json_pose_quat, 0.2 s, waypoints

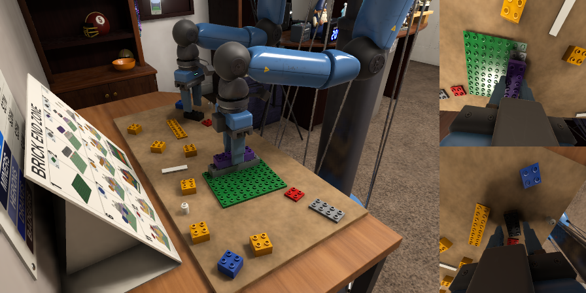R 425 -196 60, 0 1 -100, -89 -46 -1, 43. L 470 124 59, 0 0 -100, -12 -99 0, 30. Base. Camera 776 605 446, -41 -74 -54, -86 51 -4
{"right": {"position": [0.425, -0.196, 0.060], "rotation": [0.003, -0.856, 0.517, 0.000], "gripper": 0.043}, "left": {"position": [0.470, 0.124, 0.059], "rotation": [0.001, -0.998, 0.063, 0.002], "gripper": 0.030}, "base": [0.000, 0.000, 0.000]}

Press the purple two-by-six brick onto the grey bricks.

{"right": {"position": [0.425, -0.195, 0.060], "rotation": [0.001, -0.857, 0.516, -0.001]}, "left": {"position": [0.471, 0.124, 0.040], "rotation": [0.001, -0.998, 0.069, 0.002], "gripper": 0.000}, "base": [0.001, 0.000, -0.001]}
